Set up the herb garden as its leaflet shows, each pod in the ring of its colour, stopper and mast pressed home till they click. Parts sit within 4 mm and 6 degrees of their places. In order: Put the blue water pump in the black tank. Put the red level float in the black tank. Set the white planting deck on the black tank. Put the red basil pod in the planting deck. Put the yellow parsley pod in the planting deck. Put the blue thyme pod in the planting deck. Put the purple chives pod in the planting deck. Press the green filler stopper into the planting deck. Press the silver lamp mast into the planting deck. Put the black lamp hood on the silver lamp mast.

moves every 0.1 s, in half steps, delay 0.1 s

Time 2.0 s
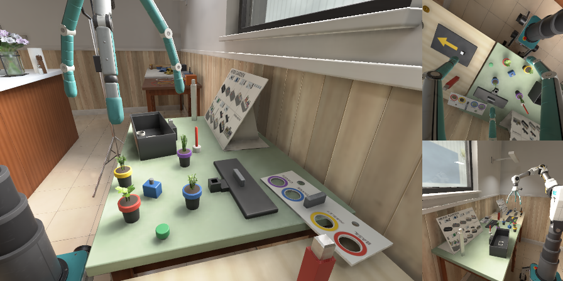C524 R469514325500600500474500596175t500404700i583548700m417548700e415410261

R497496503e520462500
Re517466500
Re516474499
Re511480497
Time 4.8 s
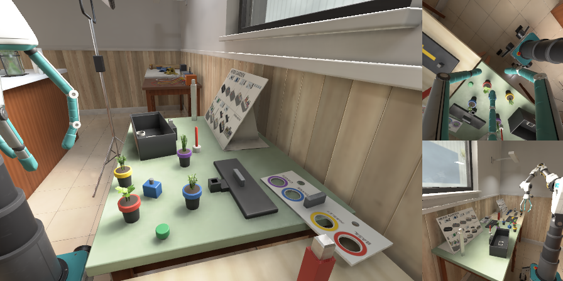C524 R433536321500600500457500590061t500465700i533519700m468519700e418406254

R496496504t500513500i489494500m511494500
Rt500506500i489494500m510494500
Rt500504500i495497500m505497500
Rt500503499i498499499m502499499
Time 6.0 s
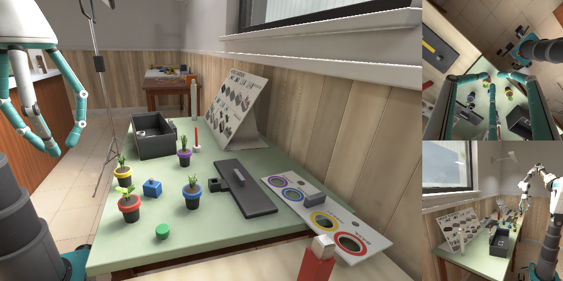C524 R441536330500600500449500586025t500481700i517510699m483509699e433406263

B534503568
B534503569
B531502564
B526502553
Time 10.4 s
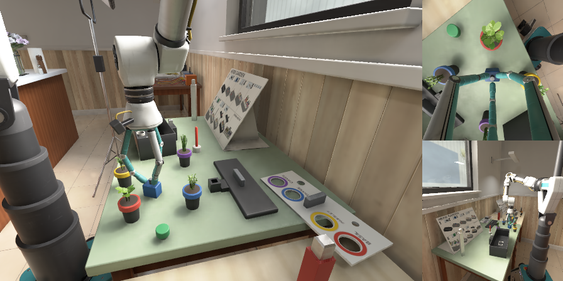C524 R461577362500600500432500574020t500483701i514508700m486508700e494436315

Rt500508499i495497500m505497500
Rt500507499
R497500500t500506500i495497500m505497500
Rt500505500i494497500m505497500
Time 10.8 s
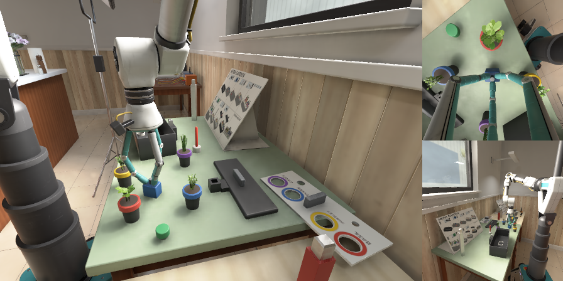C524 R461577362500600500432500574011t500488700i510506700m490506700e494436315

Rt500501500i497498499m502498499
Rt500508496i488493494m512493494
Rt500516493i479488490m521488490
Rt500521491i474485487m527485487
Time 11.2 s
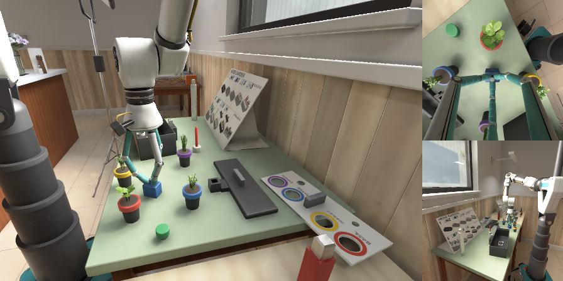C524 R461577362500600500432500574007t500489699i508505700m492505700e494436315

R497494503i474485487m526485487
R496478501e493476493
R496456501500498500500i474484487e485460481
R497428500500490500500
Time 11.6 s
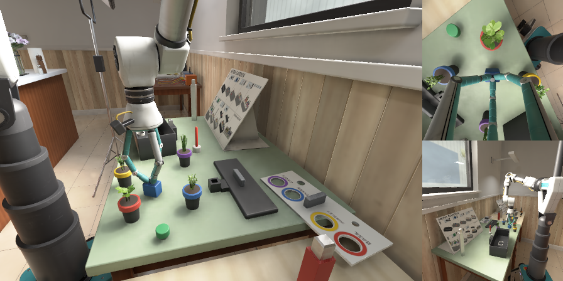C524 R461575362500600500432500574006t500491698i508505700m492505699e494434315

R499404501500480500500
R499378501500466500500
R499358501500456500500
R497346503500448500500
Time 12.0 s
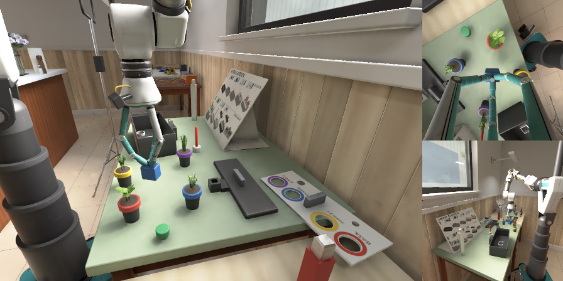C524 R462558362500600500422500563006t500491698i508505700m492505699e486420307

R497346503499446501500
R497360503499450501500
R497380503499458501500
R497410503499468501500
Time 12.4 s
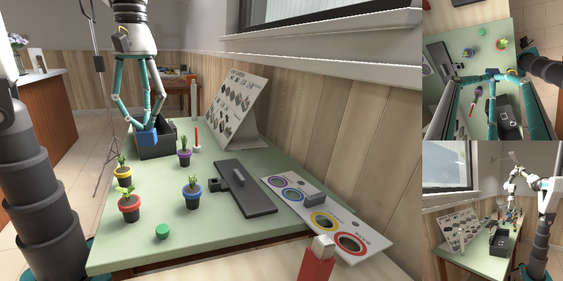C524 R462537362500600500409500542006t500491698i508505700m492505699e475410295

R497436503500478500500
R497464503500486500500
hold
R497492500
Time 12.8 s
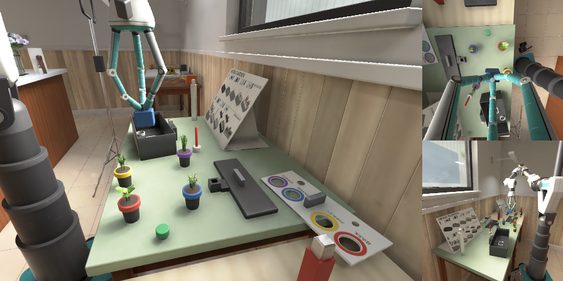C524 R462527362500600500405500530006t500491698i508505700m492505699e469408287

hold
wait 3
R499498501
R500498497500502500500t500518493i475483487m525484487
R504496493500506500500
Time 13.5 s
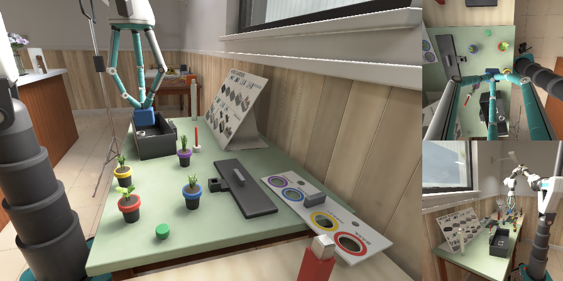C524 R462527362500600500404500530006t500490699i508505700m492505699e468409286

R510494487500508500500
R514494483499510499500
R516494479499512499500
R517494475499514499500
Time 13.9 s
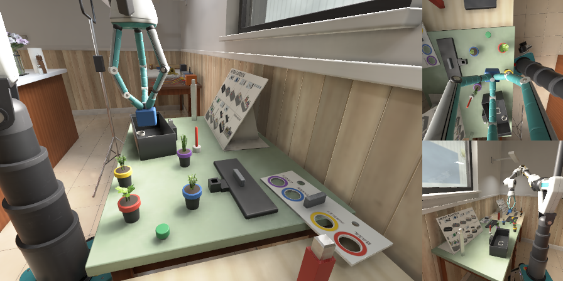C524 R464526360500600500406500533006t500490699i508505700m492505699e467410283

R519496471500516500500
R520498466500518500500e476548437
R518502466500520500500e481568435
R513506473499518499500e493588435
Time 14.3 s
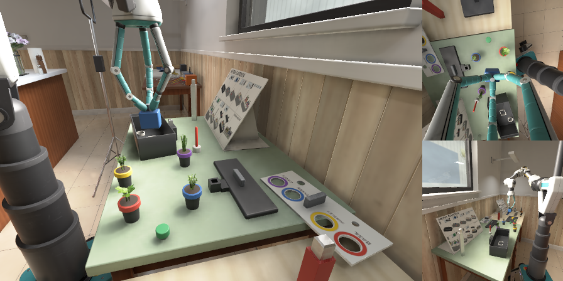C524 R468526354500600500410500543006t500490699i508505700m492505699e463416274

R507510482499514499500e501602443
R502510490499510499500e508612451
R499510496499508499500e512622461
R497508500e513628468
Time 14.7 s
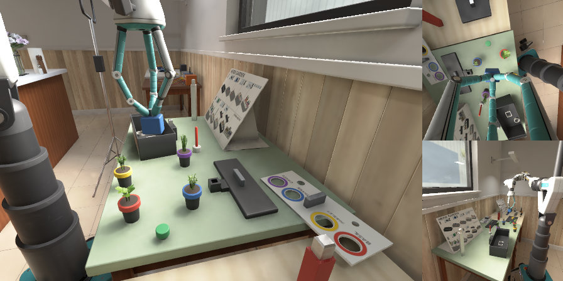C524 R469528351500600500413500549006t500490699i508505700m492505699e464432266

R497508500497504500500e512640472
R499504499499504501500
R497502500
R497500506
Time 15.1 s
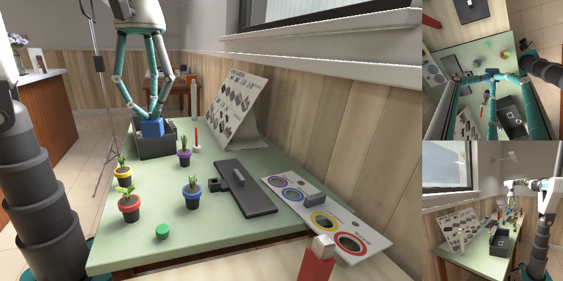C524 R469529350500600500414500551006t500490699i508505700m492505699e465447263

R494504511499500499500
R493506515
R491510517
R491510517
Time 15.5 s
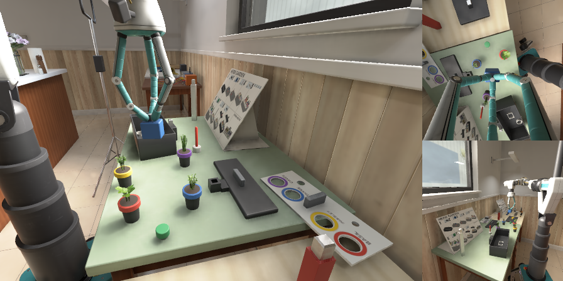C524 R469530351500600500414500551006t500490699i508505700m492505699e466447264

R491512520
R491514522501498499500
R490514527501494499500
R487514529503492500500
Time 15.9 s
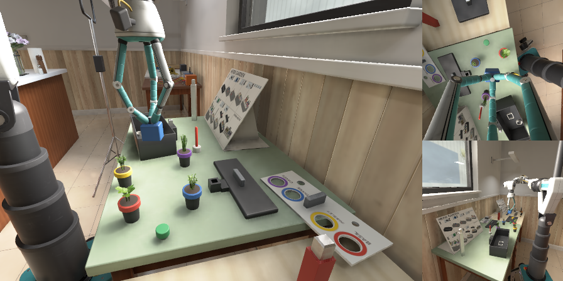C524 R468533353500600500414500551006t500490699i508505700m492505699e468439268

R485514531501492501500e525472537
R485514534501490501500
R487514535500488500500
R487512538500484500500
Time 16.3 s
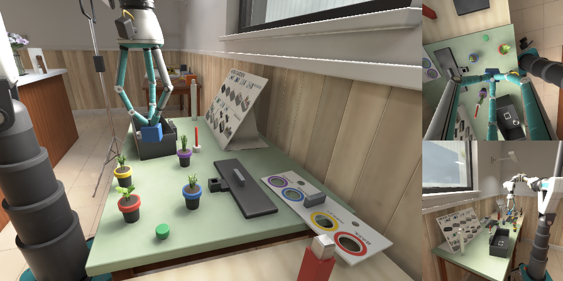C524 R466535358500600500411500546006t500490699i508505700m492505699e473432275

R487510538501484499500i474483486
R488508539501482499500
R489506535501482499500
R492504532500480500500
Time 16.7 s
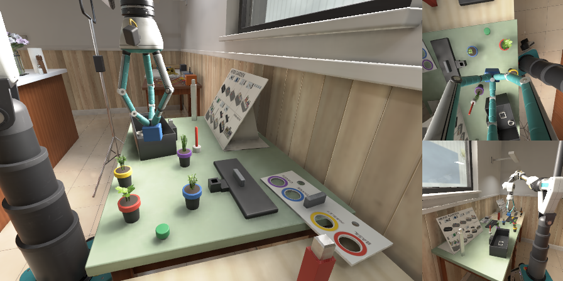C524 R465537364500600500408500538006t500490699i508505699m492505699e478425285

R494502531501480501500
R495502527501480501500
R498500524501482501500
R501498518500484500500
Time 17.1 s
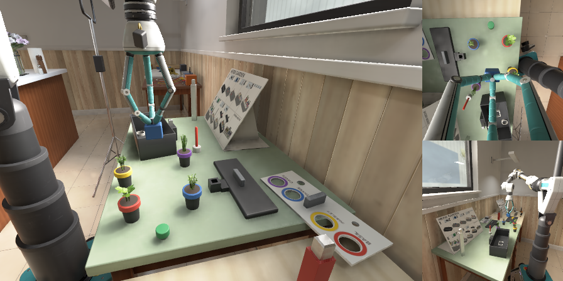C524 R465538369500600500404500527006t500490699i508505699m492505699e481422294

R503496517500486500500
R504496513501486499500
R504496510501488499500
R504496507501490499500
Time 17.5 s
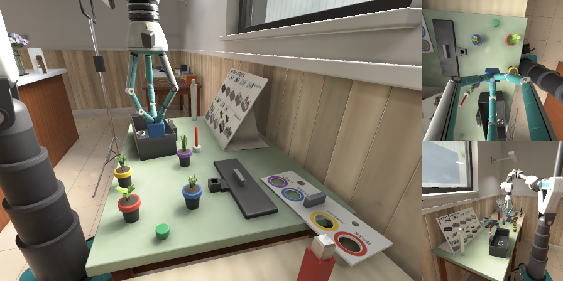C524 R465538371500600500402500520006t500490699i508505699m492505699e482421296

R503496506500492500500
R503496506500494500500
hold
hold
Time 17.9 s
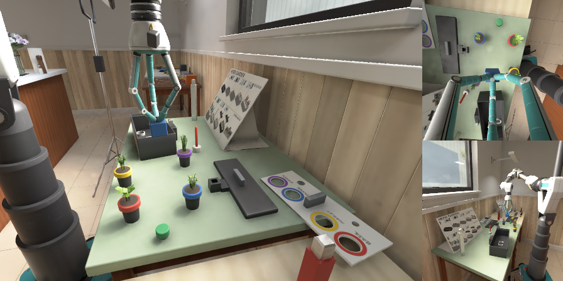C524 R466538372500600500401500515006t500490699i508505699m492505699e482421296

hold
R500500477
R504504452
R508508420499500499500
R510512404
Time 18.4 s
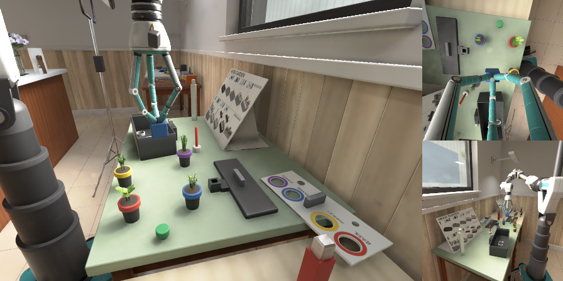C524 R467538369500600500401500515006t500490699i508505699m492505699e481423292

R507512415
R501508441
R501504463
R500502475e468580444
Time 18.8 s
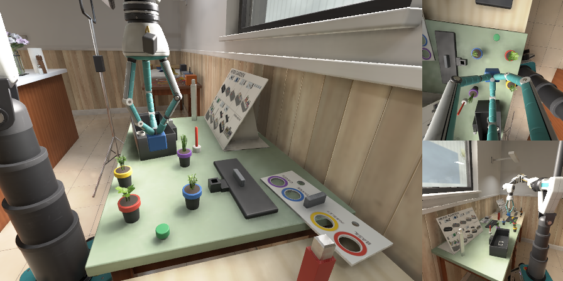C524 R469540355500600501401500515006t500490699i508505699m492505699e472436272

R500502475e466578447
R500502475e464570451
R500504477e469536466
R499504482e475484480
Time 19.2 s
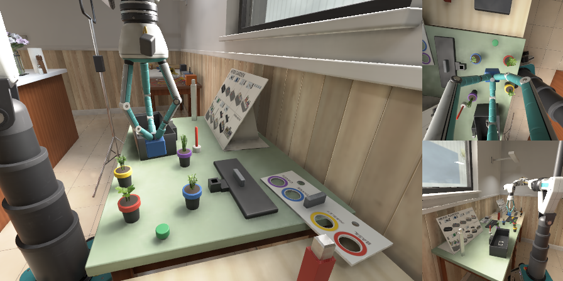C524 R470541350500600500401500515006t500490699i508505699m492505699e466449263

R500504475
R502506451497498500500
R505508431
R507508429500500500500
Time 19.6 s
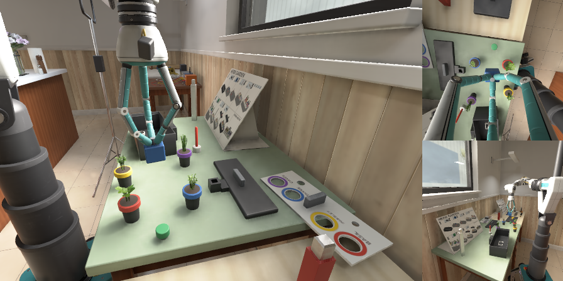C524 R470542344500600499401500514006t500490699i508505699m492505699e461435262

R507504444
hold
R500500486i475482486m526484486
hold
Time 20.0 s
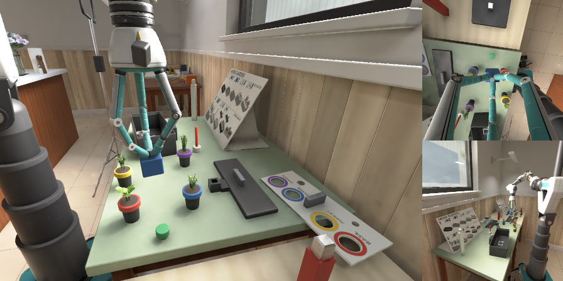C524 R471543336500600500401500514006t500490699i508505699m492505699e455425262

hold
hold
hold
Re494510491
Re492532480
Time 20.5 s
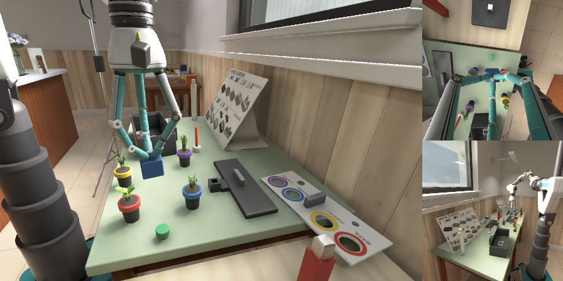C524 R471543335500600500401500514006t500490699i508504699m493504699e454424262

Re488552470
Rt500518493m525484487e486560466
Re486558469
Re489554477
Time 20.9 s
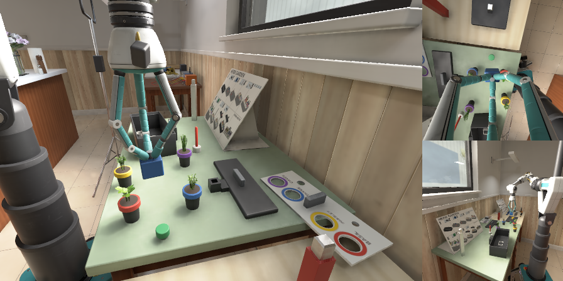C524 R471543335500600500401500514006t500490699i508504699m492504699e452433257

Re489550480
Re490544484
Re488540481
Re489538486
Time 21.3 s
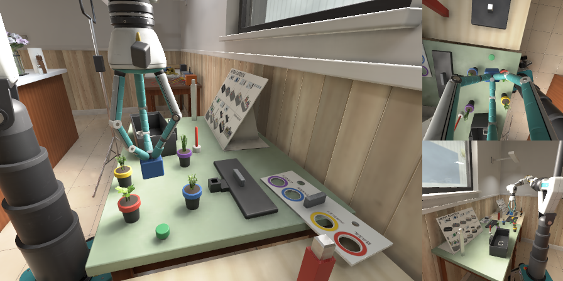C524 R471543335500600500401500514006t500490699i508504699m492504699e452440255

Re488536484
Re490534490
Re489530488
Re490528493
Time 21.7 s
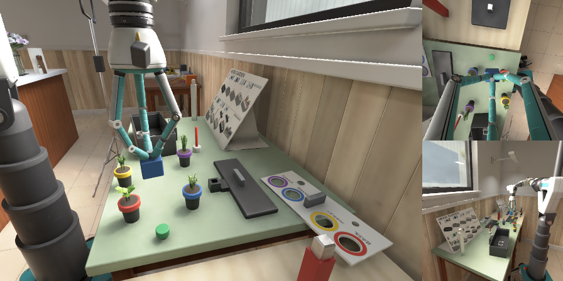C524 R471543335500600500401500514006t500490699i508504699m492504699e451447253

Re489528491
Re489528491
Re487530490
hold
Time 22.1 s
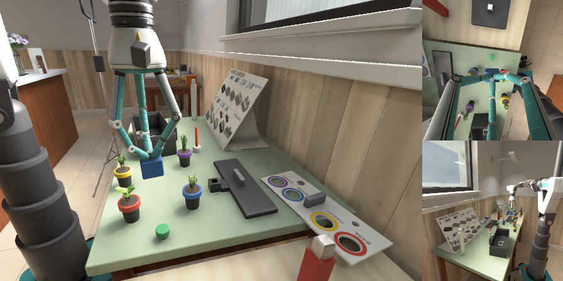C524 R471543335500600500401500514006t500490699i508504699m492504699e450452252

Re487526490
Re487526490
hold
hold
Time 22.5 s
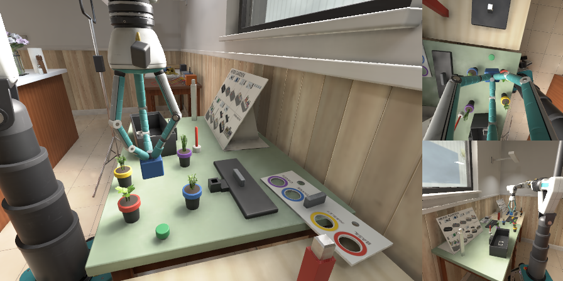C524 R471543335500600500401500514006t500489699i508504699m492504699e449456251

hold
hold
hold
R493496521500492500500
R486498546500484500500
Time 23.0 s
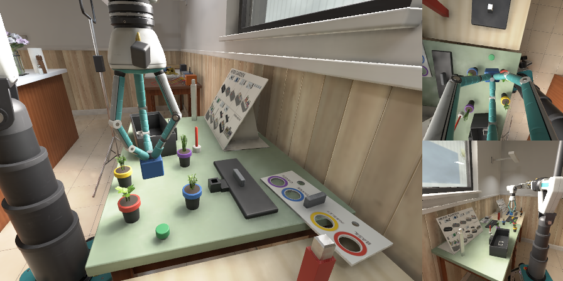C524 R471543335500600500401500514006t500489699i508504699m492504699e449458251

R477500586500468500500m524483487
R470504618500456500500
R461506644500444500500
R456508656500438500500
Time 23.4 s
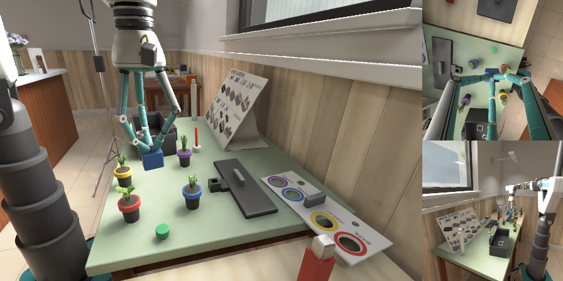C524 R468544348500600500400500497006t500489699i508504699m492503699e468462264

R452510663500436500500e641536678
R449510663500436500500
R446512663501434499500
R445512662501434499500
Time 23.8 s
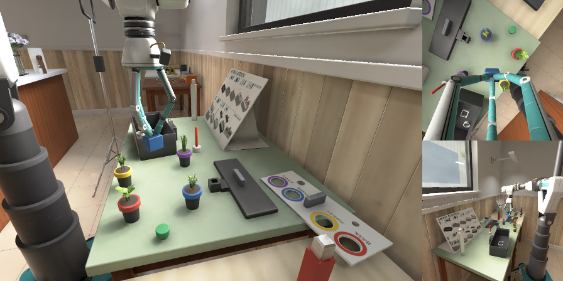C524 R463546370500600499405500467006t500489699i508504699m492503699e486466286

R445516662501434499500e557526698
R445518662501434501500e536524696
R445520662501434501500e521520686
R445524659501434501500
